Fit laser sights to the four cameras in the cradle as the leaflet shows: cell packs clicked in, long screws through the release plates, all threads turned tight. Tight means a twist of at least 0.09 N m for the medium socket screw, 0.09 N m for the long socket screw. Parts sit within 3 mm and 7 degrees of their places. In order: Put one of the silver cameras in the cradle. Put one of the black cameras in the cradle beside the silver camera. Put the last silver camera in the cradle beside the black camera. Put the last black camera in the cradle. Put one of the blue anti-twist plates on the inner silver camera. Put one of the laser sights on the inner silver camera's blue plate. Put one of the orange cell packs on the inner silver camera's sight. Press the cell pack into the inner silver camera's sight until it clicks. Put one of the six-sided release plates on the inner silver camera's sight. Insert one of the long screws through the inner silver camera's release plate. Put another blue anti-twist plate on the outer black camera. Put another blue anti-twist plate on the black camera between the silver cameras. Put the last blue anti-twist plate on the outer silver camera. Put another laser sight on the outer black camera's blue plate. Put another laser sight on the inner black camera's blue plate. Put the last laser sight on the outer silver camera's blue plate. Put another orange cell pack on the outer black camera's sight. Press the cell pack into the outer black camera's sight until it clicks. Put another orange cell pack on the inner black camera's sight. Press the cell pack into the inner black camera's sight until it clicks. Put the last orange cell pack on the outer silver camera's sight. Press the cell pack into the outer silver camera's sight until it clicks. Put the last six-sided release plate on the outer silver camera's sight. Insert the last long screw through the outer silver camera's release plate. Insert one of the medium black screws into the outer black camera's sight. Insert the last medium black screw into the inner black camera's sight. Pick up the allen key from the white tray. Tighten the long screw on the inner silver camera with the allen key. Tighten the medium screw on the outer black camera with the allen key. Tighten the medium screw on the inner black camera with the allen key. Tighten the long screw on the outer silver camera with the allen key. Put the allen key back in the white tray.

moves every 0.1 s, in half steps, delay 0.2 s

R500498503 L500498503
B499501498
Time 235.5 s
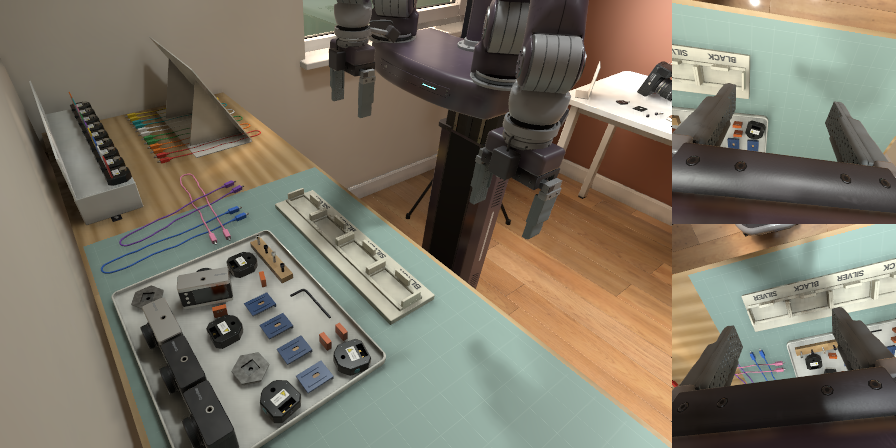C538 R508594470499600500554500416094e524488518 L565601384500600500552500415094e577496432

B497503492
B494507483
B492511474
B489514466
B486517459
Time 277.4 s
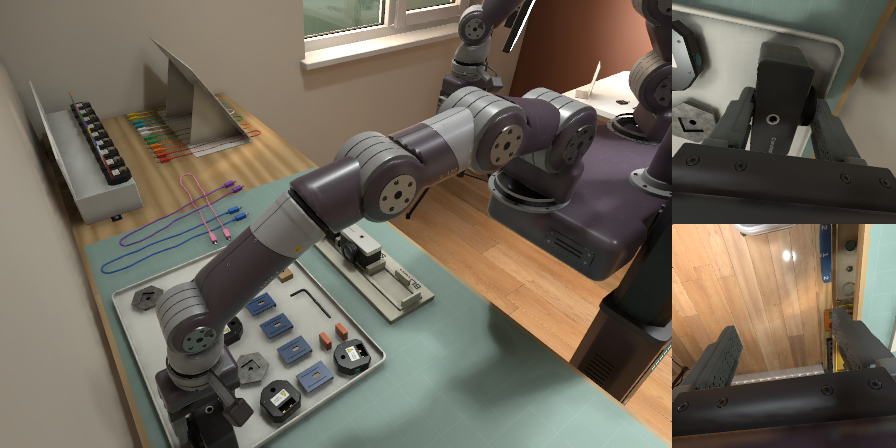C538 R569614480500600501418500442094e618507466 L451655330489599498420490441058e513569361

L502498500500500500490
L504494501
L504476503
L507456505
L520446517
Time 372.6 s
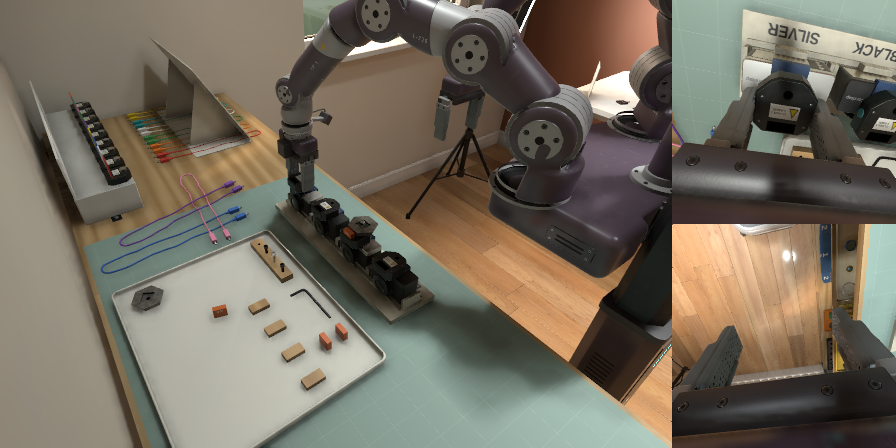C538 R569614480500600501418500442094e619508466 L480642470500600500557500418055e523538440

L502510498
hold
L502500500
L502502500
hold
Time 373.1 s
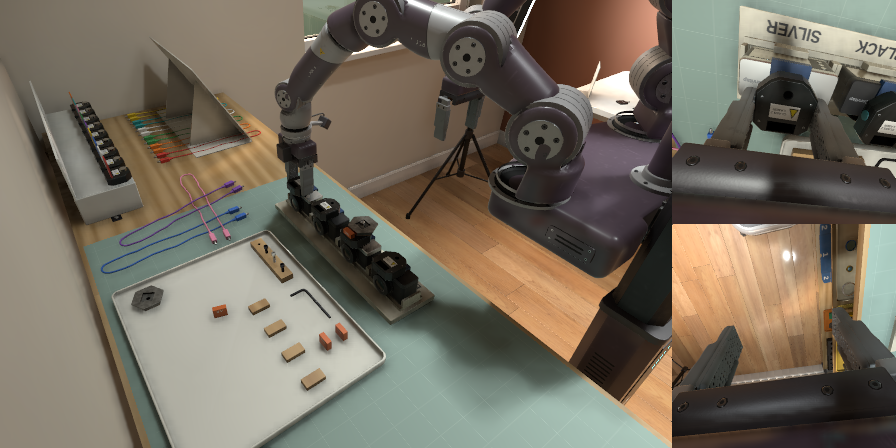C538 R569614480500600501418500442094e619508466 L479644470500600500557499418055e522541440

L504502499
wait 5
L504498499
hold
hold
hold
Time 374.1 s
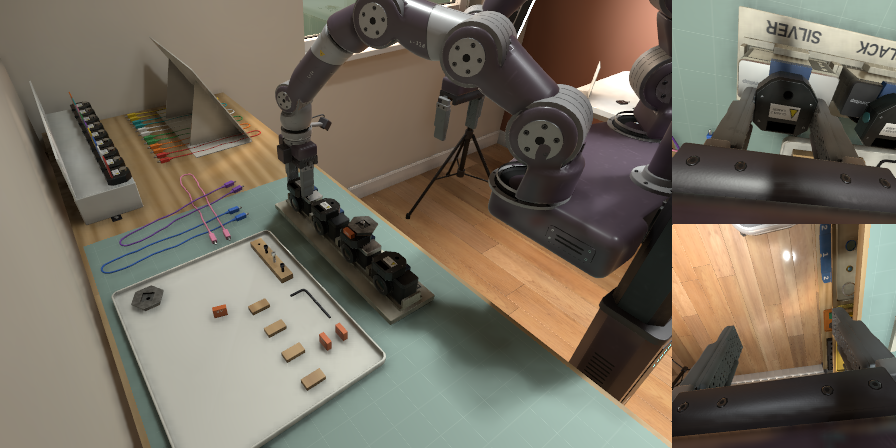C538 R569614480500600501418500442094e619508466 L480645470500600500557500418055e522541440

L502498498500500500510
hold
hold
hold
L504484501
L502460500
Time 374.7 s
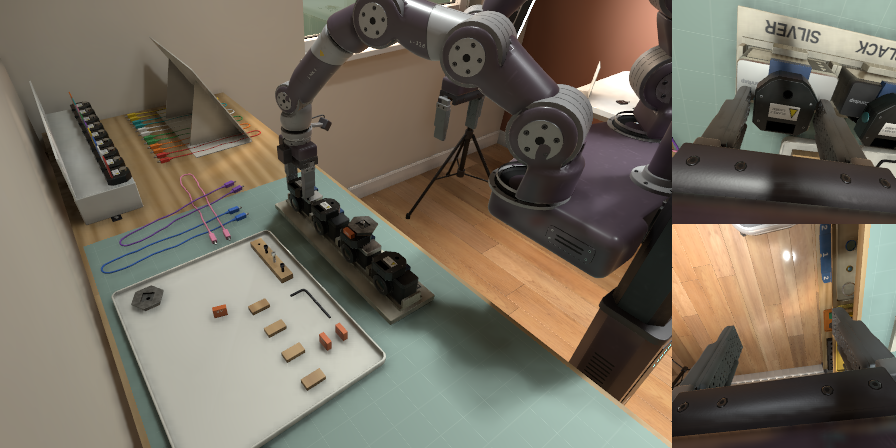C538 R569614480500600501418500442094e619508466 L480645470500600500557499418065e522541440

L502436498500502500500
L505422493500504500500
L509426475500510500500
L515444450498522500500
L520472426498534500500
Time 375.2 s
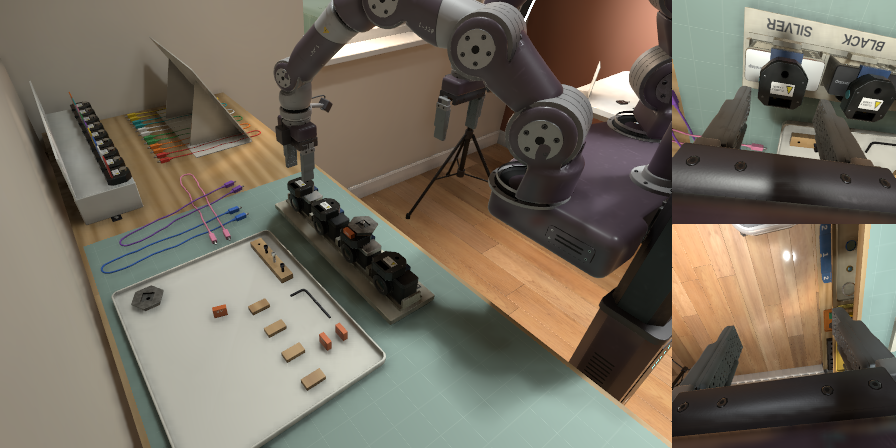C538 R569614480500600500418500442094e619508466 L480631468500600500555500416065e525533438

L525498406500544500500
L530514395500548500460
L533518387498552500460
L534520379498556498464
L534520379498556498500
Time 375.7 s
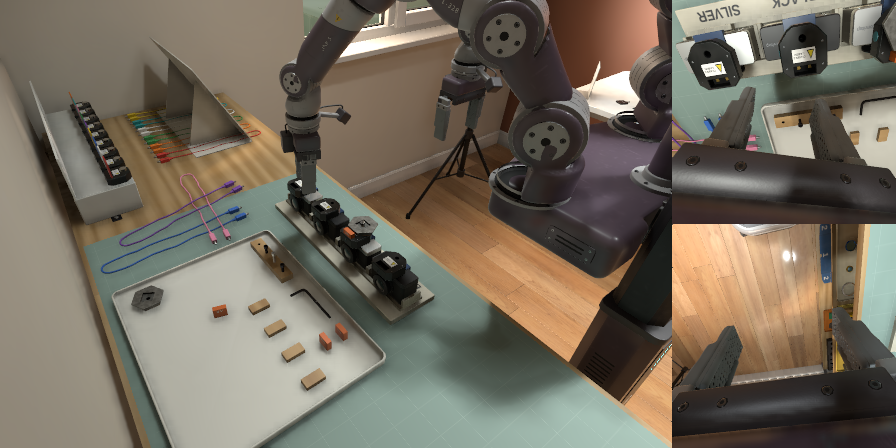C538 R569614480500600500418500442094e619508466 L486628445500600500520500402042e529521426

L534520379498556500500
L532522379498556500500
L532522379498556500500
L534520379498556500500
L534520381498556500500
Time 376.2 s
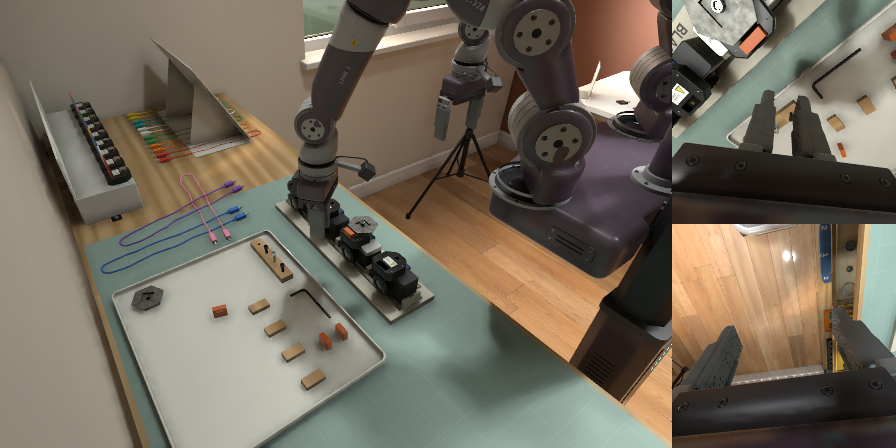C538 R569614480500600500418500442094e619508466 L494634412501600501467501406021e529517408

L531520387498552500500
L530522399498546502500
L526528415498540502500
L519540436498530500500
L511552461498516500500
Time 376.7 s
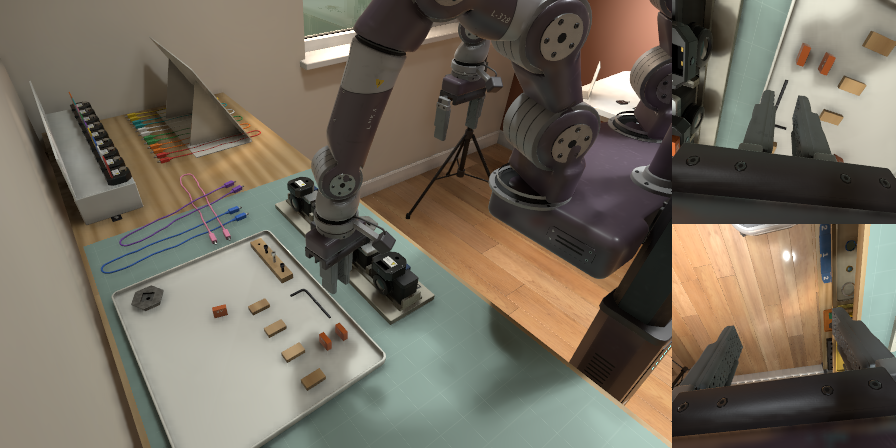C538 R569613480500600500418500442094e619508466 L501641382500600501426501432021e529519389

L507554481498508500500
L503546494
L502530500
hold
hold
